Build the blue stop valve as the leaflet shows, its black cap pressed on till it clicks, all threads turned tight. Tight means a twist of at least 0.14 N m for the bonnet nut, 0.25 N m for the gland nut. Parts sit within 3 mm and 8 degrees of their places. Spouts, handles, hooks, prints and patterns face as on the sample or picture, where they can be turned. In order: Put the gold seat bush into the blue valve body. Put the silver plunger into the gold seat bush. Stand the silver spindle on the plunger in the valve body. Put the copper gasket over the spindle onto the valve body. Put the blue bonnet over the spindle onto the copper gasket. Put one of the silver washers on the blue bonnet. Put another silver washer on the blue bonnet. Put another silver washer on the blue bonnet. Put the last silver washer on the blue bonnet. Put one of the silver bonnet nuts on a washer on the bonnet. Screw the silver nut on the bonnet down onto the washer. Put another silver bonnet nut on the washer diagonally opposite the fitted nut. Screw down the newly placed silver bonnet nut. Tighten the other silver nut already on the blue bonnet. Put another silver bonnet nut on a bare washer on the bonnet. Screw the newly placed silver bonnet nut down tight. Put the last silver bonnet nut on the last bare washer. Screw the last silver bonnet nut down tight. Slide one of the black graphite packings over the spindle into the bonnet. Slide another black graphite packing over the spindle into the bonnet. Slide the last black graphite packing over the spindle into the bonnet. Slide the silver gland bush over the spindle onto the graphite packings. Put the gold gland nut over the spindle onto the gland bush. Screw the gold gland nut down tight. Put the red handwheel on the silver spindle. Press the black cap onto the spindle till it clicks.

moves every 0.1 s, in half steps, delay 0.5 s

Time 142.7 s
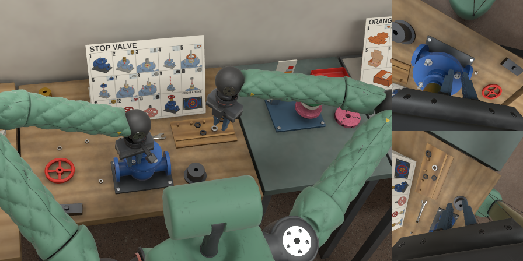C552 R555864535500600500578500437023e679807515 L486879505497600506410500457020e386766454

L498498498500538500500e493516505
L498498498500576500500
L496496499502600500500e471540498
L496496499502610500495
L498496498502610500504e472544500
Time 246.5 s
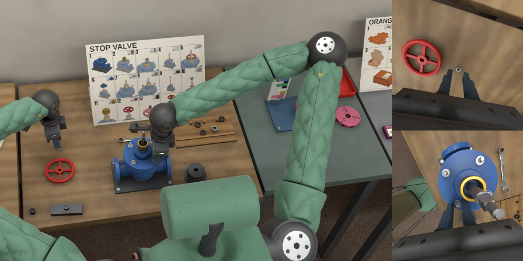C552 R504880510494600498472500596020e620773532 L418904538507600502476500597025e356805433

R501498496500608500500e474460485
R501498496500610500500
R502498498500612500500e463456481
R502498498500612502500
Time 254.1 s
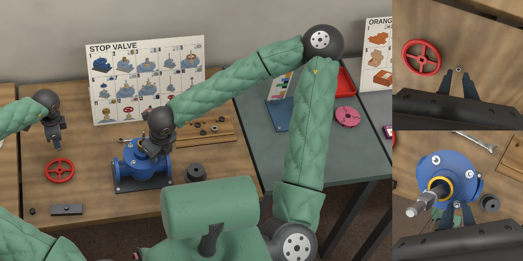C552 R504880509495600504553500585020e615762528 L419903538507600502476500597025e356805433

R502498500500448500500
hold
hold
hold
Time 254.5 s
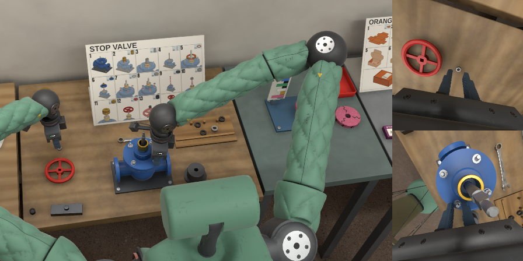C552 R504880510493600499480500598020e620772532 L418904538507600502476500597025e356805433

R504498498500498500490
R504498498500502500500
R502498498500538500500
R503498496500576500500e485478492
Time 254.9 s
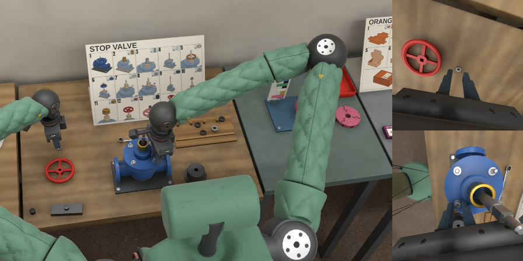C552 R504880510494600497458500591020e621774533 L418904538507600502476500597025e356805433

R501498496500600500494
R501498496500608500500e474462485
R501498496500610502500
R502498498500612500500e461454481
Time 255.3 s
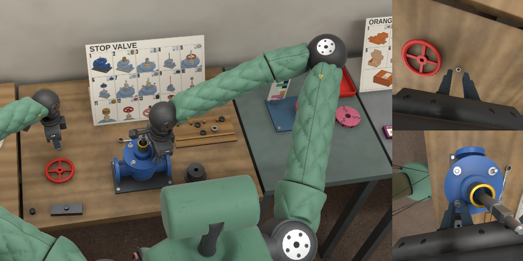C552 R504880510494600498466500594014e620773533 L419904538507600501476500597025e356805433

R502498498500612500500
R502498498500612500500
R502496500500610500504e455460480
R502496500500606500500
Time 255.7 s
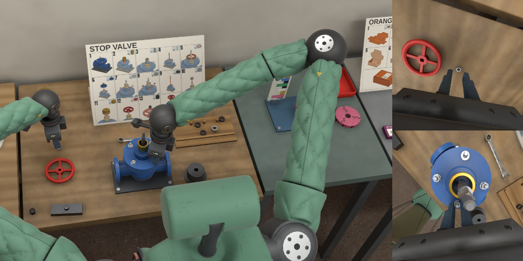C552 R504880509494600503538500592013e616765529 L418904538507600502476500597025e356805433

R502496500502586500510
R504496499502550500507
R504498499502504500500
R504498499500452500500e510528519
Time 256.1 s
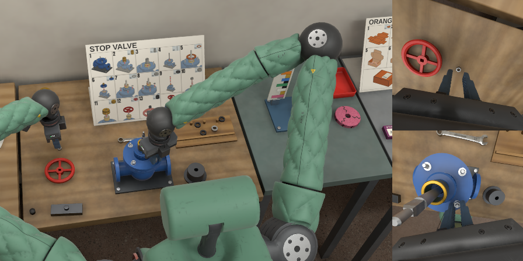C552 R503880509497600506593500537013e608754523 L418904538507600501476500597025e356805433

R502498500500414500500
R504498499500396500500
R504498499500388500500e537560536
R504498499500386500500
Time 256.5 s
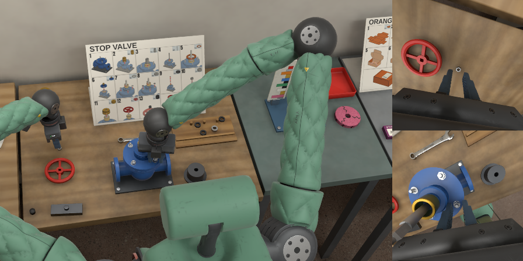C552 R504880509500600507600500505020e604750520 L419904538507600502476500597025e356805434

R502496498500388500500e530556528
R502498498500388500500
R502498500500392500500e522556527
R502498500500396500500
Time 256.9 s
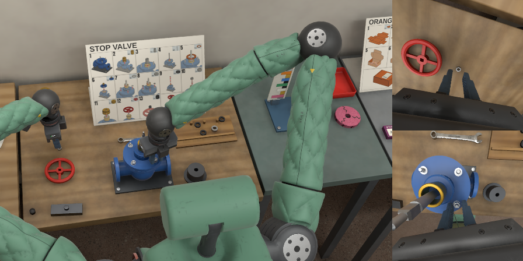C552 R504880510496600505577500564020e612758526 L419904538507600501476500597025e356805433

R502498500500400500489e513550525
R502498500500426502500
R502498500500462500500
R501498496500512500496e492502503
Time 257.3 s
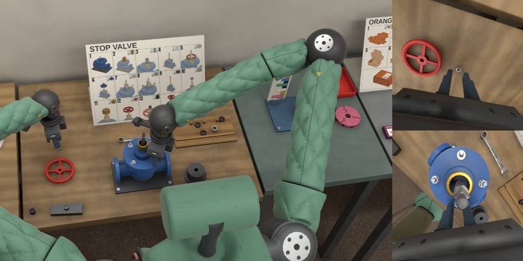C552 R504880510493600501508500600020e618769530 L418904538507600502476500597025e356805433

R501498496500562500500
R501498496500592500500e480468488
R501498496500604500500
R501498496500610500500e472458483
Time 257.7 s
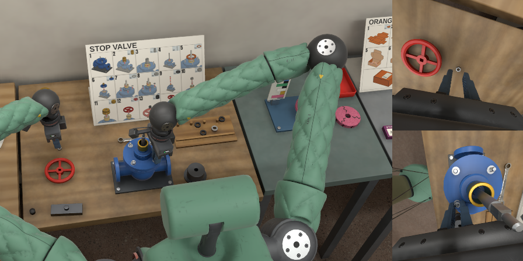C552 R504880510494600497458500591012e621775533 L418904538507600501476500597025e356805433

R502498498500614502500
R502498498500614502500e461456481
R502498498500614500500
R502498498500614500500e451454478
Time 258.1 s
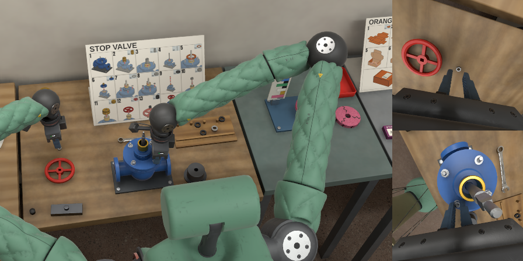C552 R504880510494600502521500598012e618768530 L419904538507600502476500597025e356806433

R502498500500606500500
R502498500500600500510
R504498499502564500508
hold
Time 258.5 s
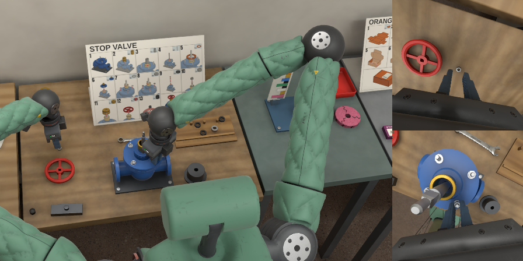C552 R504880509496600505579500561012e611758525 L418903538507600502476500597025e356805433

R502496500500472500500e500516512
R502496500500426500500
R504496499500400500500
R506498497500390500500e537560536
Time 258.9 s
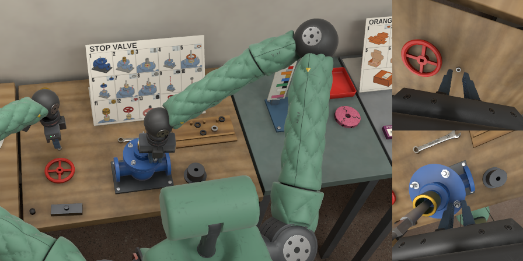C552 R503880509500600507600500500022e605750521 L418904538507600502476500597025e356805433

R504498499500388500500
R502498498500388500500e530558530
R502498500500390500500
R502498500500390500500e524556527
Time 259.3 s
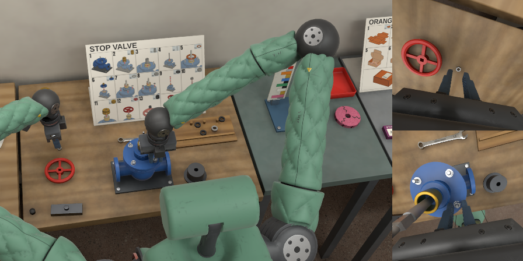C552 R504880509497600506592500540020e609755524 L419904538507600502476500597025e356805433

R502498500500392500500
R502498500500396500500e515550524
R502498500500410502500
R502498500500448502500
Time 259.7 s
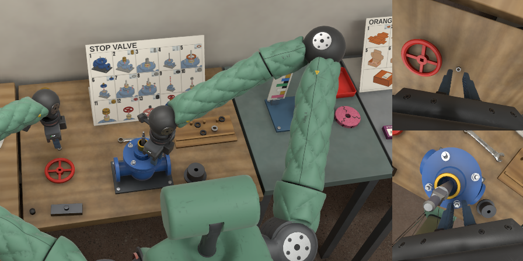C552 R504880509494600502536500593020e617765529 L418904538507600502476500597025e356805433

R502498498500482500500
hold
hold
R502498500500498500489
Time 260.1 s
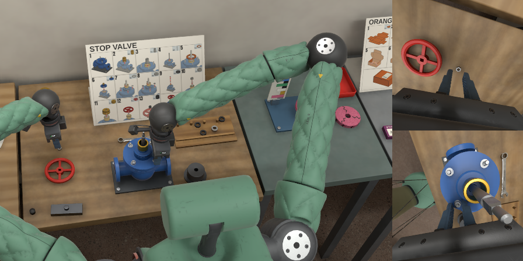C552 R504880510493600497460500592020e621774533 L418904538507600502476500597025e356805433

R504498499500502500500
R504498498500536500500e492490497
R503498496500574500500
R501498496500598500500e478464487
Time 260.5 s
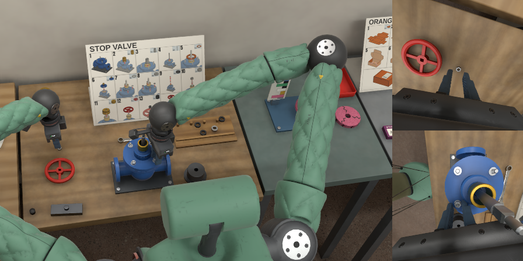C552 R504880510494600497458500591020e621775533 L418904538507600502476500597025e356805433

R501498496500604500496
R501498496500602500500e470462486
R502498498500596500510
R502496498500566500508
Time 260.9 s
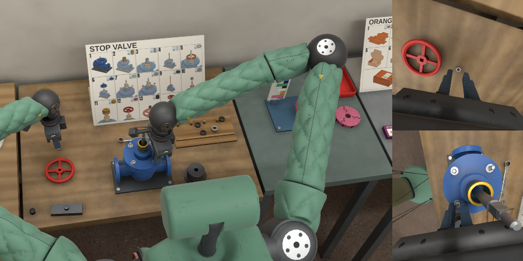C552 R504880510493600499481500598012e620772532 L419904538507600501476500597025e356806433

hold
R502496500502478500500
R504498499500434500500e512534519
R504498499500404500500
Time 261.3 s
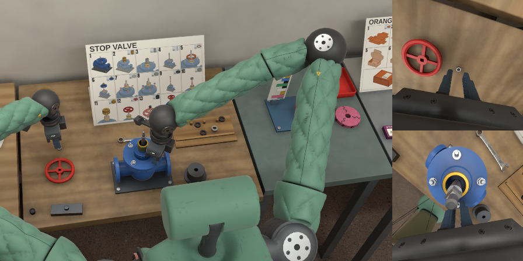C552 R504880509494600503550500587014e615763528 L418904538507600502476500597025e356806433

R504498499500392500500e522554527
R502498500500394502500
R500498500500400500500e511550523
R500498500500430500500
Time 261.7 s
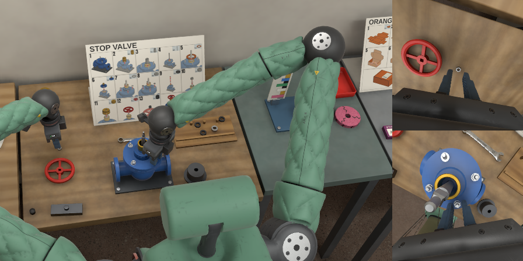C552 R504880509494600502535500594020e616764528 L419904538507600502476500597025e356805433

R502496498500468500500
hold
hold
R502500500500502500486
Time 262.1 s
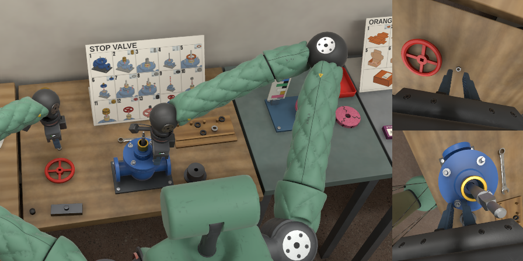C552 R504880510494600498464500593020e621774533 L419904538507600501476500597025e356805433

R502500500500506500500
R502498498500520500500
R503498496500536500500e490490499
R504498498500546500500
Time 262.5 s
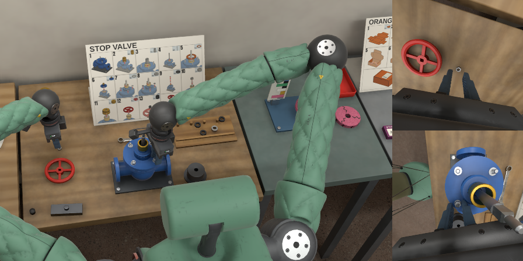C552 R504880510494600497457500590020e621775533 L418903538507600502476500597025e356806433

R504498498500548500500
R504498498500548500500
R504498498500548500500e485486494
R502498498500548500500
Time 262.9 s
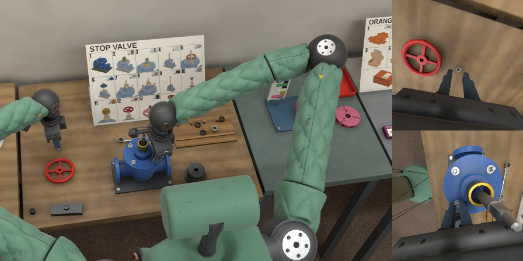C552 R504880510494600498470500595012e621774533 L419904538507600501476500597025e356805433

R502498498500548500500
R502498498500548500500
R502498498500548500500e481484496
R502498498500548500500
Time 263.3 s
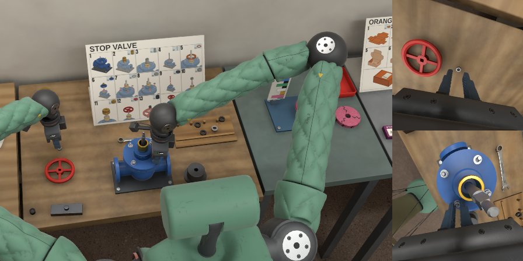C552 R504880510493600501507500600012e619770531 L418904538507600502476500597025e356805433

R502498498500548500500
R502498498500548500500
R502498500502546500500e479484495
R502498500502546500500
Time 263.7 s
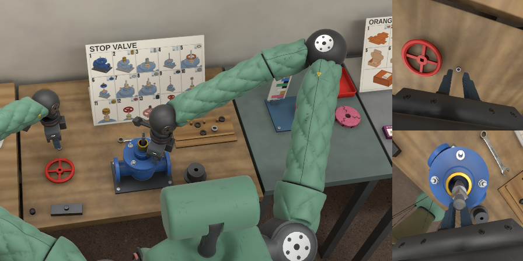C552 R504880509494600502536500593012e617765529 L419904538507600502476500597025e356806433

R502498500500546500500
R502498500500548500500e477484495
R504498499500548500500
R504498499502548500500
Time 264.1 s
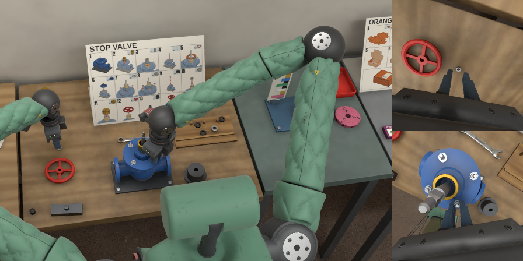C552 R504880509495600504566500575012e614761527 L418904538507600501476500597025e356805433

R504498499502548500500
R504498499500546500500
R504498499500546500500e473486493
R504498499500548500500
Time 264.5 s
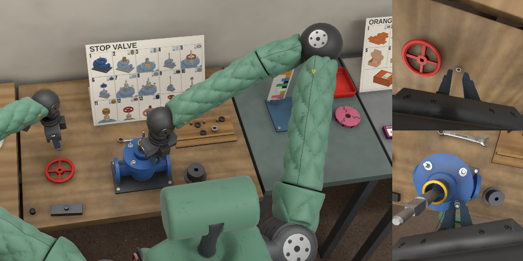C552 R503880509496600506587500549012e610756524 L418903538507600502476500597025e356805433

R504498499502544500500
R504498499502528498500
hold
R504498499500502500500
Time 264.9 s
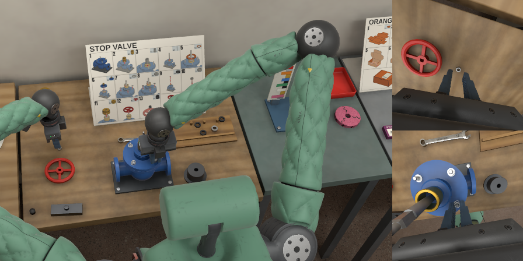C552 R503880509499600507599500513012e606752522 L418904538507600502476500597025e356805433

hold
hold
R502498498500500500500
hold
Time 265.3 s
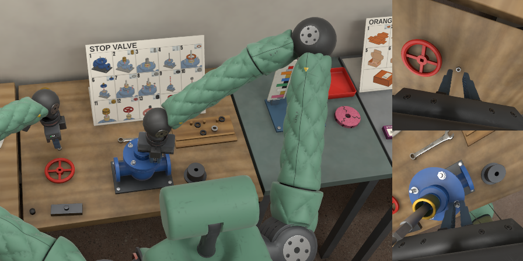C552 R503880509500600507600500496012e604749520 L418904538507600502476500597025e356805434

hold
hold
R502498498500500500510
R502498498500500500508
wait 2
R504498499500496500500
R504496499500466500500
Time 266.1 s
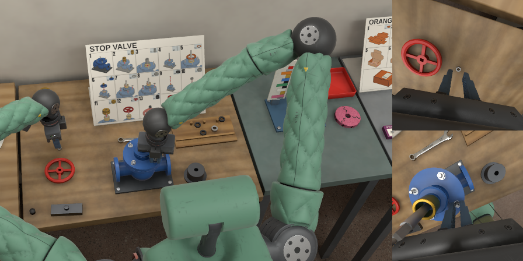C552 R503880509500600507600500496012e603749520 L419904538507600502476500597025e356805433

R506496499500428500500
R506498501500402500500e535552534
R506498501500392500500
R502498500500388500500e534556532
